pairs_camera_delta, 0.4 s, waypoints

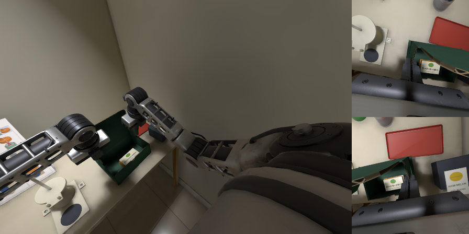R -196 55 579, -28 59 76, 56 -54 63, 2. L -307 152 463, -27 59 76, 62 -50 61, 2. Base. Head -38 40. Camera 580, 0 -77 -64

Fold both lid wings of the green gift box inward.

R: position x=+13 y=+26 z=+3 rotation rx=+7.2 ry=-5.3 rz=+12.4 grip=+2 | L: position x=+18 y=+23 z=+7 rotation rx=+10.0 ry=-10.1 rz=+6.0 grip=+2 | base forward=+0 left=+0 turn_left=+0.0
